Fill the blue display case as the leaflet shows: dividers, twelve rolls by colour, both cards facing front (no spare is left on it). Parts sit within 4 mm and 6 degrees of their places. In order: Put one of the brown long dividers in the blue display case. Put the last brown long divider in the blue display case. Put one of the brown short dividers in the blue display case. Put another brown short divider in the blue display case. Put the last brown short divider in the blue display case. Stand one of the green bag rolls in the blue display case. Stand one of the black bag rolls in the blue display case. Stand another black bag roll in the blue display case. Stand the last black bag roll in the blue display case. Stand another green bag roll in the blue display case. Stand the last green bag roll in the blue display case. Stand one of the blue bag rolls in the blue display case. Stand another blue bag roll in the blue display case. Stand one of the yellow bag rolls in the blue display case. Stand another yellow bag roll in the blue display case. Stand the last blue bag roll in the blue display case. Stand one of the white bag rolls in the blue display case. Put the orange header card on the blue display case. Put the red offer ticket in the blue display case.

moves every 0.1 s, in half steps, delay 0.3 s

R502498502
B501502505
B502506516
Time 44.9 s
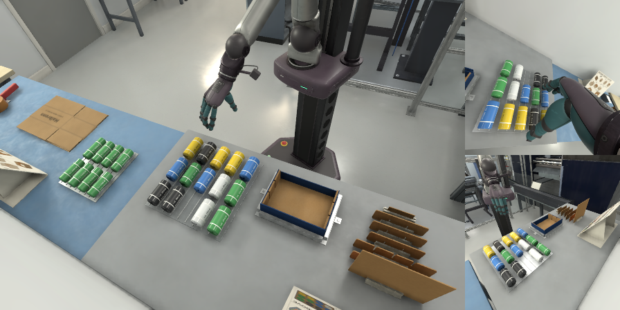C551 R474668423500600500427500432096t515488623i521606624m504606625r487607622l472604602e545566494

B504511532
R502500500 B505517548
B506522561
B507525569
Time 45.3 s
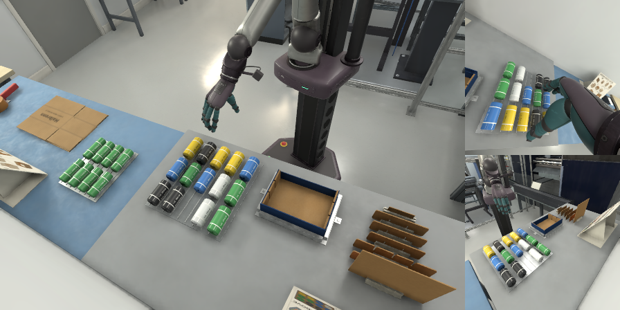C551 R479668417500600500430500429096t515488623i521606624m504606625r487607622l472604602e547566491

B507526573
B507526574
B507524570
B506521561
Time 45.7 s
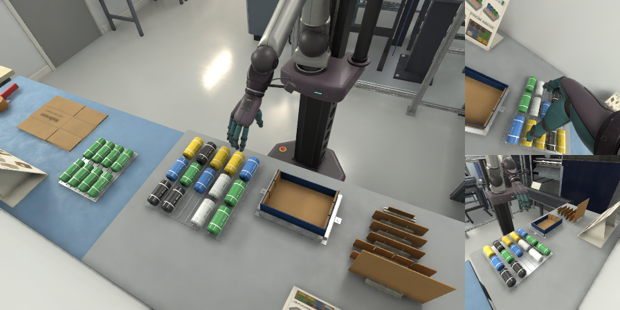C551 R505668393500600500444500417096t515488623i521606624m504606625r487607622l472604602e558566479

B505517549
B504512534
B502506517
hold
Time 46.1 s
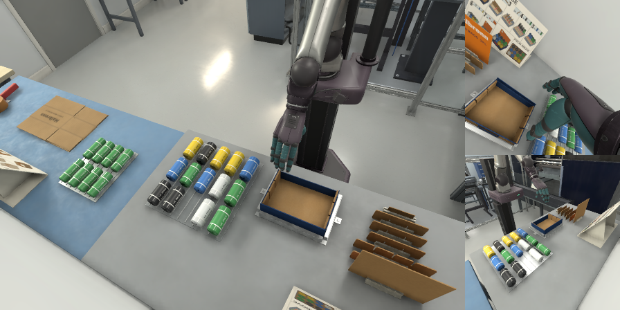C551 R534668376500600501460500408096t515488623i521606624m504606625r487607622l472604602e570566469

hold
hold
hold
hold
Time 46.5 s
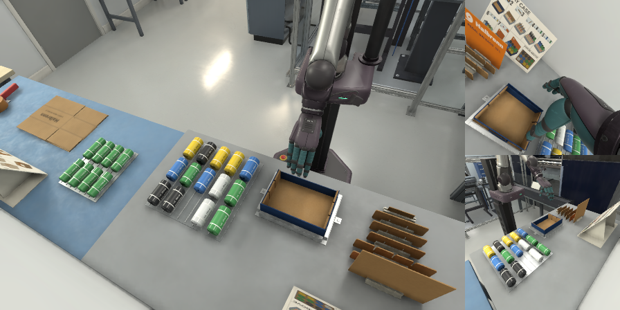C551 R538668374500600500463500407096t515488623i521606624m504606625r487607622l472604602e572566468

R499498504
Ri501500500r500487501l500497502
Ri502500500m501500500r500460494l502476507
Rm502500500r502439468l506444494
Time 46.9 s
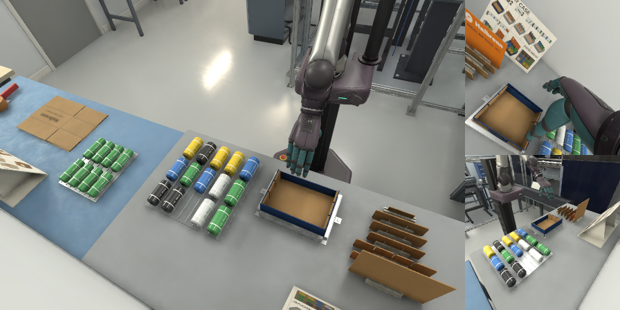C551 R538668374500600500463500407096t515488623i521606624m504606625r487607622l472604602e572566468

Ri502500500m502500500r503448451l507438465
Rr502474452l505460454
Rr501494473l502489463
Rr500500490l500500487
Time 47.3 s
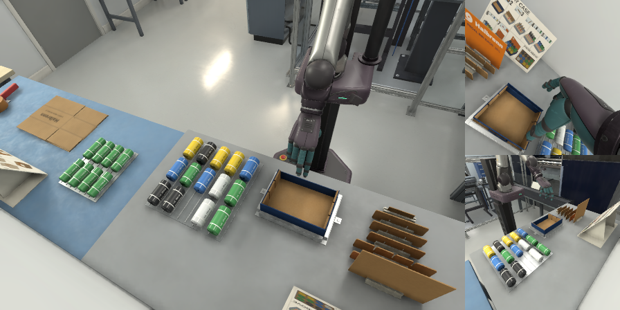C551 R538668374500600500463500407096t515488623i523605624m506606625r489546594l477550597e572566468

Rt500502501i500497501m500498500r500500497l500501494
R500502502497496492500t500512501i500485501m500488500
R500504498493490479500
R510516485486484468500t500514501i500489500m500488500
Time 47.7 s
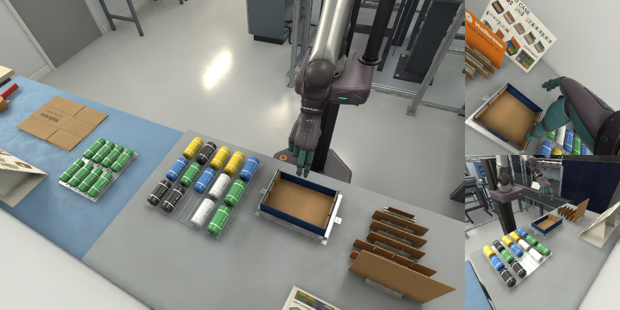C551 R538668374500600500463500407096t515488623i524605624m506606625r490540567l478538562e572566468

R522528469479480461500t500512500i500490500m500488500
R534540456473478458500t500513500i500489500m500488500e378532476
R543548447472482464500t500512500i500489500m500488500e360546473
R552556444473488472500t500511500i500489500m500488500
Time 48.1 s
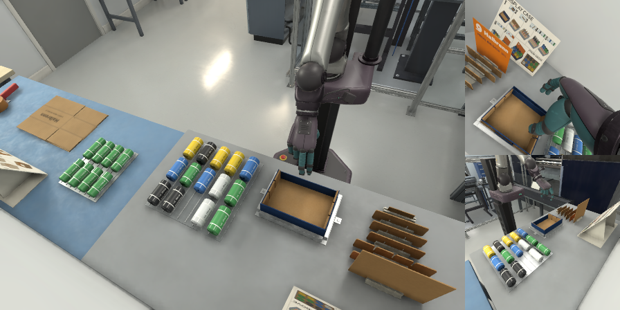C551 R541671371515599495470500405071t515504625i524589626m506591625r490540566l478539559e563567467

R560564441476492481500t500510500i500488500m500488500
R566570444481496487500t500509500i500487500m500488500
R570568445483500494500t500509500m500488500e313660467
R574568441484504498500t500510500i500493500m500495500e356666445
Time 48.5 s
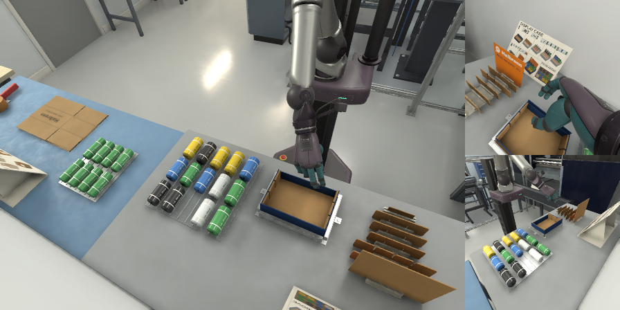C551 R550681361533593483478490403042t515518625i524574626m506576625r490540566l478539559e538577462

R590570431484510502500t500506500m500494500
R603576423487512506500t500504500
R618578419492516513500t500504499i500497499m500497499
R622576415500518518500t500501500i500499500m500499500e571586346
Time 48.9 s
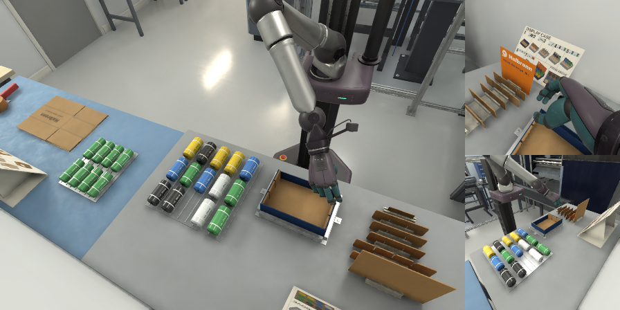C551 R562693351535590475477482404021t515528625i524563626m506566626r490540566l478539559e511602454

R628568414507522521500t500502500e616558344
R629558410513522524500i500501500e647542352
R630546404523524525500e675534364
R621536407531524528500e685540383
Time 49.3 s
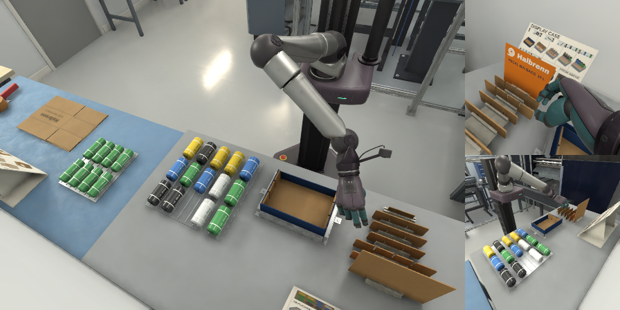C551 R581705336525592471469479407017t515530624i524562626m506563625r490540566l478539559e519620430

R604526419539524525500e674552408
R578520442542520522500e648552437
R547518468534514515500e602548461
R522518489521508507500
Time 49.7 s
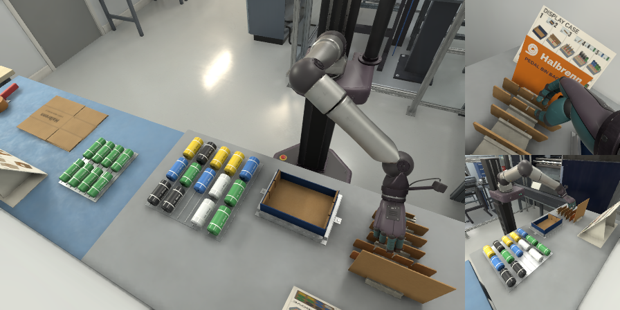C551 R600713320507598484458488410016t515531625i524562625m506563626r490540566l478539559e547627409

R506512499510502503500
hold
hold
hold
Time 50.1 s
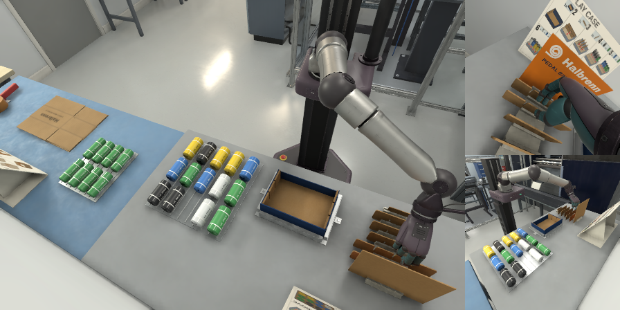C551 R606717316500600500453500412016t515532625i524562625m506563626r490540566l478539559e560633404

hold
hold
R497496504
hold
R497494504
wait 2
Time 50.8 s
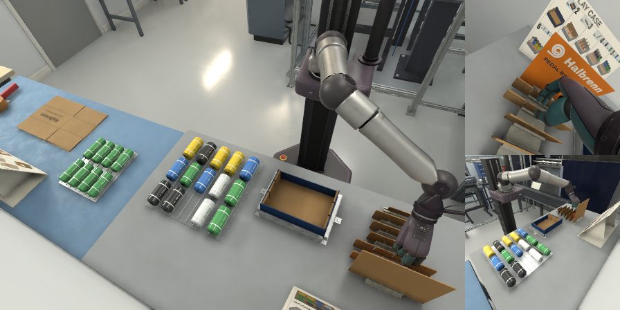C551 R606717316500600500453500412016t515532625i524562625m506563626r490540566l478539559e560633404

hold
R500514502
R498528500498502500500
R498538500
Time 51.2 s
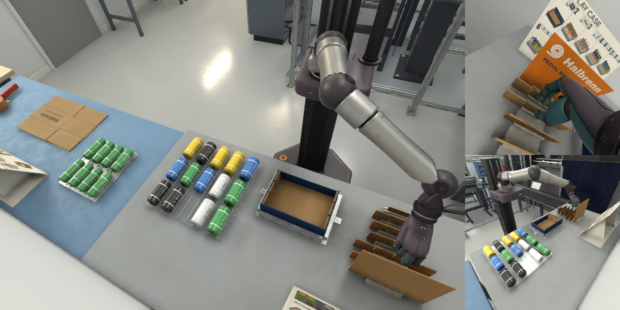C551 R606716316500600500453500412016t515532625i524562625m506563626r490540566l478539559e560633404

R498534500
R500522502
R499510504500500500500
hold
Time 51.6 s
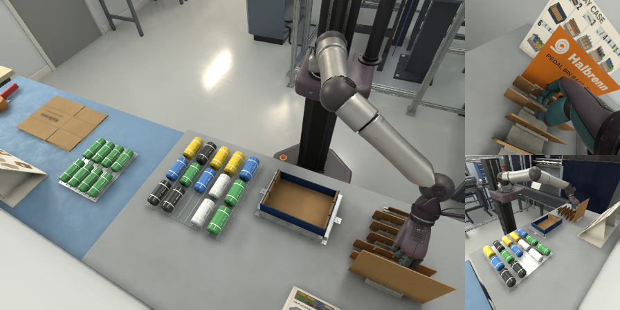C551 R606722316500600500453500412016t515532625i524562625m506563626r490540566l478539559e561636403

hold
Rt500505500i500495500m500494500
hold
Rt500505500i500495500m500494500
R500498502t500505500i500495500m500494500
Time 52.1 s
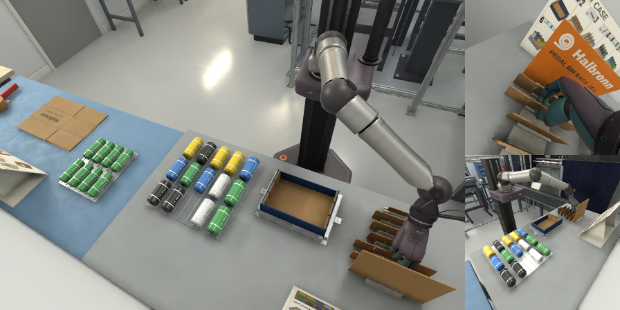C551 R606723316500600500453500412015t515532625i524562625m506562626r490540566l478539559e561637403

Rt500505500i500495500m500494500
Rt500505500i500495500m500495500
Rt500503499i499499500m500498499
Rt501510496i499497498m500496497r500501498l501501499
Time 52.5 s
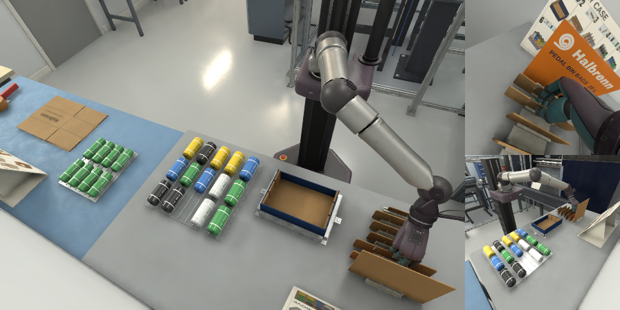C551 R606723316500600500453500412002t515538625i524555626m506554626r490540566l478539559e561637403

Rt501516493i498494497m500493495r500500497l501501497
Rt502517493i498493497m499491495
Ri498492497r500500497
Rr500500497l501500498
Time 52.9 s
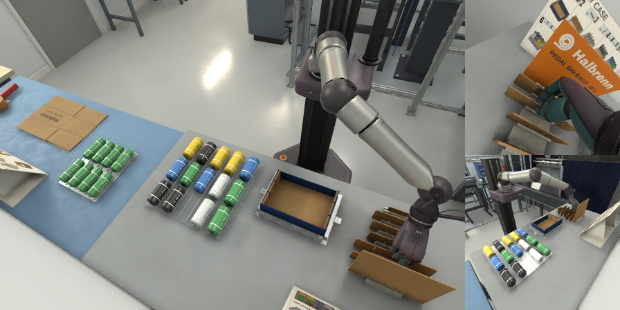C551 R606724316500600500453500412000t515540624i524554625m507554626r490541564l479539558e561637403

Rl501500498
Rr500500497l500500498
Rl500500498
hold
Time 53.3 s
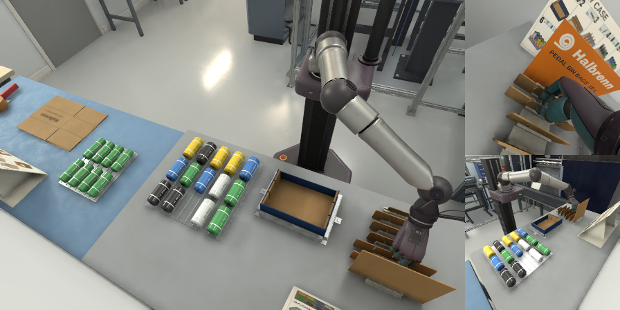C551 R606723316500600500453500412000t515540624i523553625m506553625r490540561l479540555e561637403

Rr500501498l501498500
hold
hold
Rr500500499
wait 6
R500476502
R496454503
R484434514
R464430528498500502500
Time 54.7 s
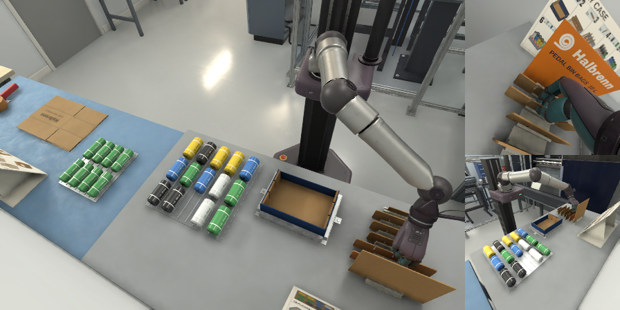C551 R606723316500600500453500412000t515540624i523553625m506553625r490541558l479538554e561637403

R435424550
R408422567498500502500
R384432583498500502500
R371448592498500502500e390422580
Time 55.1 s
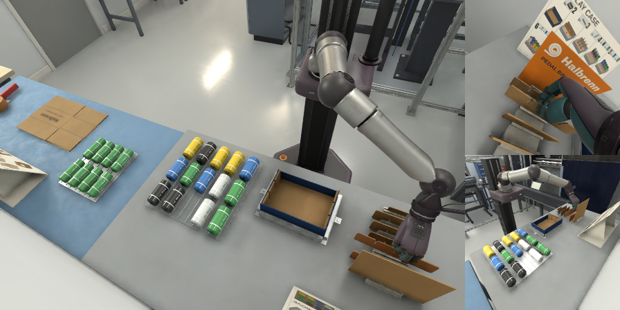C551 R603713318500600499453499412000t515540624i523554625m505553625r490541558l479538554e555627406

R364468597498500502500e391434588
R362484599498500502500e397444595
R362496601498500502500e408450599
R364502601498500502500e416456604
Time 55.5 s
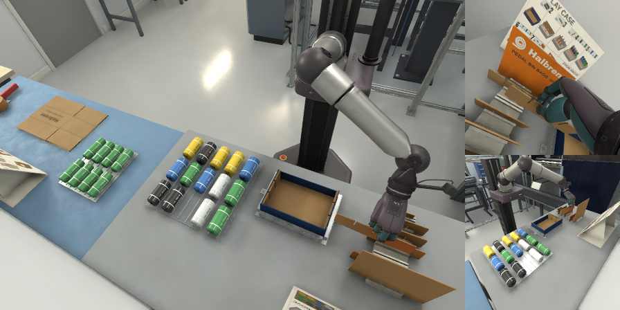C551 R583703331499600497453497412000t515540624i523554625m505553625r490541558l479538554e537613419

R366502597498500502500e426460605
R375502594e436464604
R394502581e451472592
R417502566e464480574
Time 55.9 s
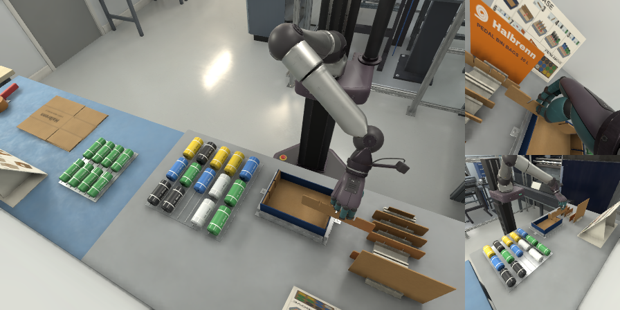C551 R560702348498600495453494412000t515540624i523554625m505553625r490541558l479538554e522605437

R446510543500500502500
R471516524
R489516511
hold
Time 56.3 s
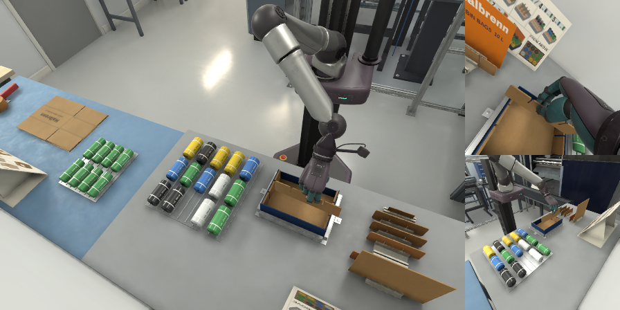C551 R542702361497600494453494412000t515540624i523554625m505553625r490541558l479538554e515601451

R499502504
hold
hold
hold
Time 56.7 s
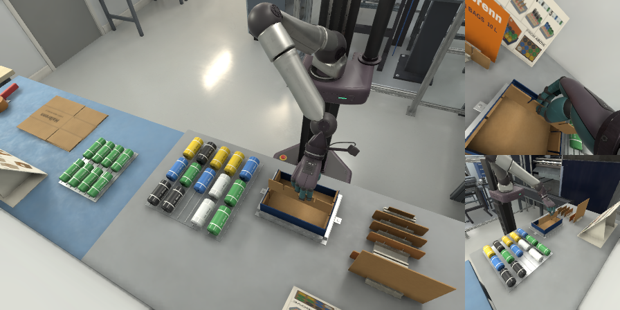C551 R540705363496600494453493412000t515540624i523554625m505553625r490541558l479538554e514602451

hold
hold
R502500500
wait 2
R500498502
R500498502498500500500
hold
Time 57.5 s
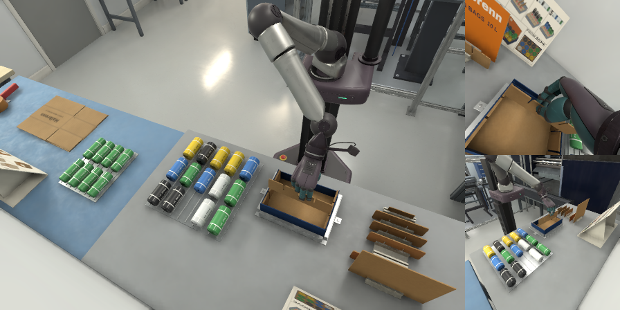C551 R540705363496600494453493412000t515540624i523554625m505553625r490541558l479538554e514602451

R500502502
R500508502500496498500
R500514502501494496500
R500516502501494496500
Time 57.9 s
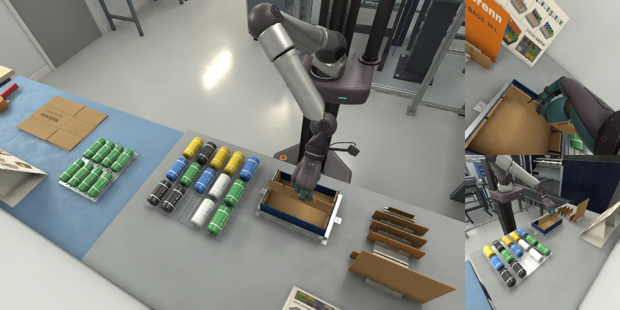C551 R540705363497600494453493412000t515540624i523554625m505553625r490541558l479538554e513602451

R502512502500494498500
hold
R502502500
hold
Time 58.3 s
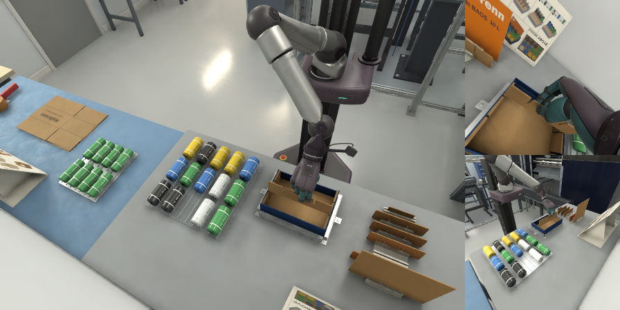C551 R540707363499600494456494411000t515540624i523554625m505553625r490541558l479538554e512604451

hold
R500498502
hold
R500500502
R500502502498500498500
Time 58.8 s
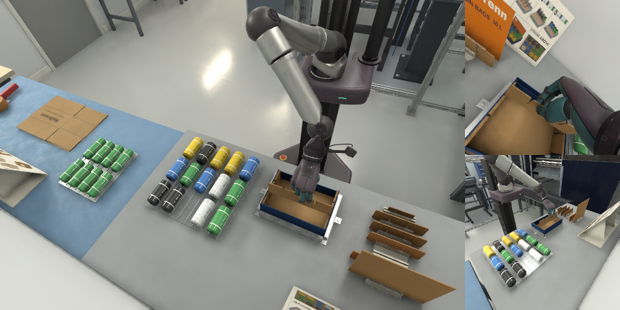C551 R540708363499600494457494410000t515540624i523554625m505553625r490541558l479538554e512604451

R500504502
R497504504
R499506504
R500506502
R500506502
R500506500
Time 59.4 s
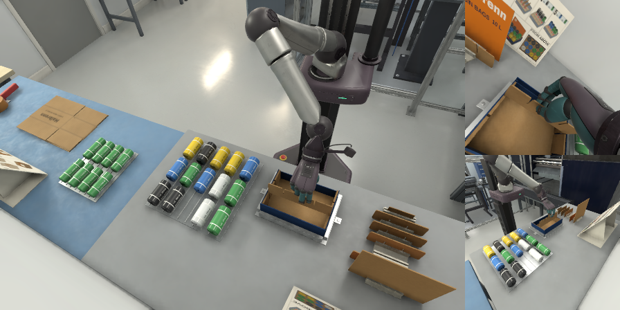C551 R540709363500600493456494410000t515540624i523554625m505553625r490541558l479538554e511605451

R502508502502500502500
hold
R502504502
hold
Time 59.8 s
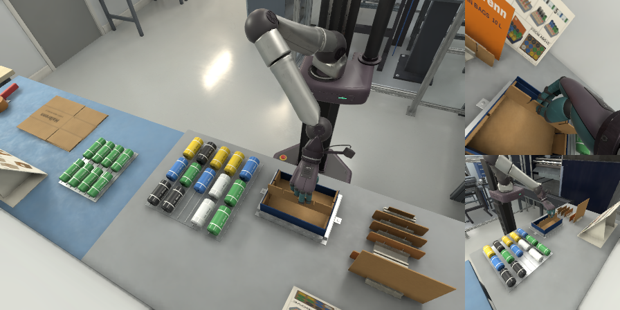C551 R540710363500600493456494410000t515540624i523554625m505553625r490541558l479538554e511606450

hold
hold
R500516502
R500534502e488534486
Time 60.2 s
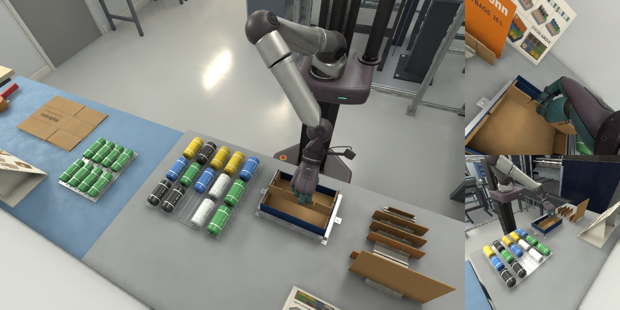C551 R540711363499600494457494410000t515540624i523554625m505553625r490541558l479538554e511606450

R500550502e482546482
R500552500e483550480
R500544500
R502534502
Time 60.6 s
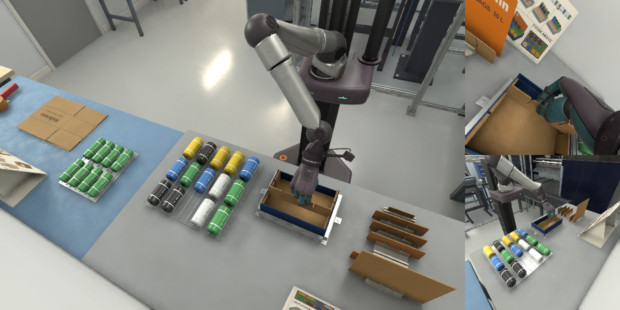C551 R540716363499600494456494410000t515540624i523554625m505553625r490541558l479538554e510610448

R502520502
hold
hold
hold
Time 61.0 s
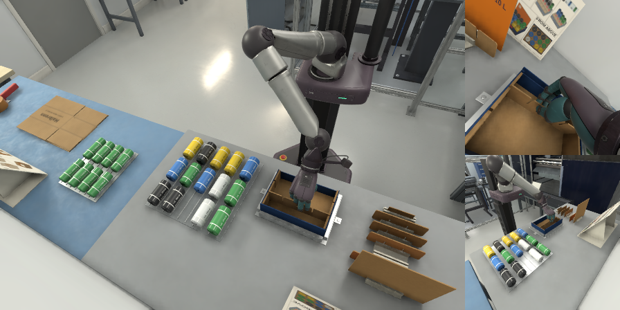C551 R540722363499600494456494410000t515540624i523554625m505553625r490541558l479538554e508616445

Rt501512496i499494498m500494497
Rt500504499i500498499m500498499
Rt500499500i500501500m500501500
Rt500497500i500503500m500503500
Rt500495500i500505500m500505500
Rt500492500i500508500m500509500r500500503l500500503
Rt500494500i500506500m500507500r500499504
hold
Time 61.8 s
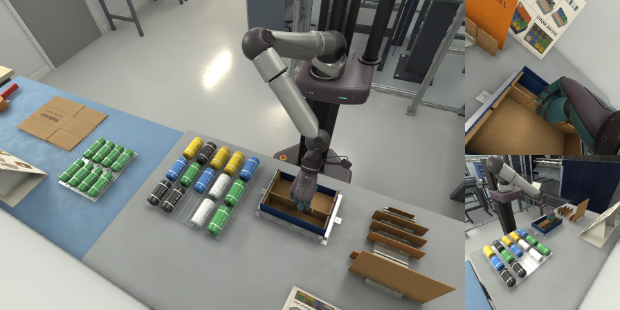C551 R540722363499600494456494410003t515538624i524556625m506555625r490541558l479538554e508616445

R500496502m501501500r500499503
R500480502l500500501
R504464501r500500502
R518456488496500501500r500500502l500501501
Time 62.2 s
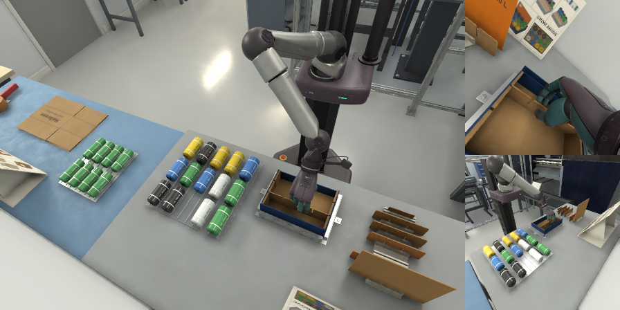C551 R540723363499600494456494410016t515532624i524562625m506563625r490540562l479538557e508616445

R538460473494502503500e523486479
R568466446491502505500r500500502l501501501e535504448
R593472424489502507500r500501501e551518420
R613480406487502508500r500501501l500500501e568532398
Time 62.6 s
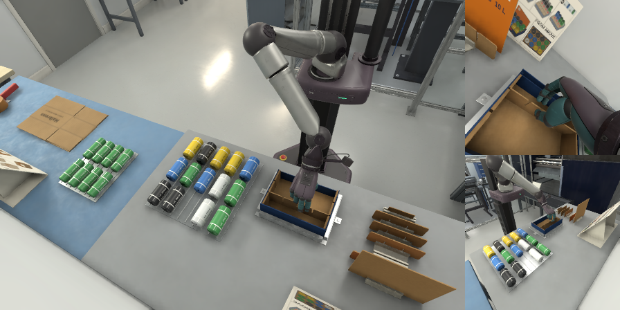C551 R541717362498600493457493410016t515531624i524562625m507563625r490539564l478538558e510612445

R623490397487502508500e581542390
R625500394487504508500l500500501e593552389
R625506394487504508500e603556395
R625508394487502506500e610560404
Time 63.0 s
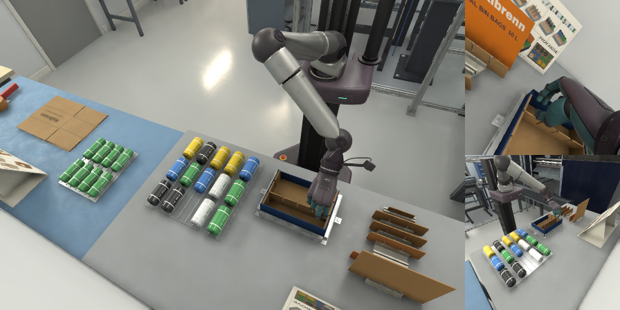C551 R557713348494599487456486412016t515531624i524562625m507563625r490540566l479539559e520616430

R623506393487502506500e616560415
R621504397487502506500e619562427
R614500402487502506500e621560437
R598500416e607554454
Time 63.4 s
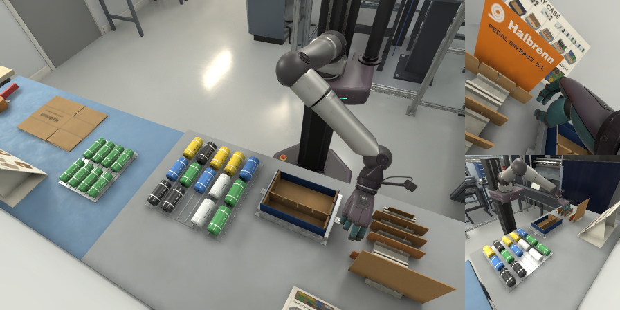C551 R578714329490598480455478414016t515531624i524562625m507563625r490540566l479539560e538626413

R575500433492500503500
R548508458
R525514477494500501500
R509514491
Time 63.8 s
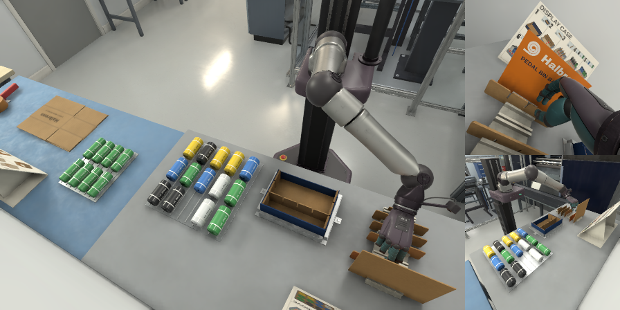C551 R597715312486596475455472415016t515531624i524562625m507563625r490540566l479539560e557635404

hold
hold
R498498502500500500500
hold
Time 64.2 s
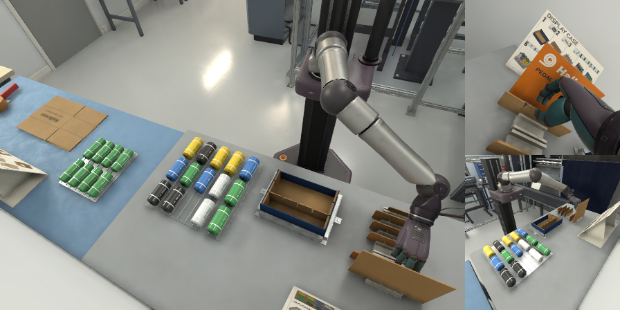C551 R601717308485595473455469416016t515531624i524562625m507563625r490540566l479539560e562638403

hold
R499512504
R500526502
R498536502
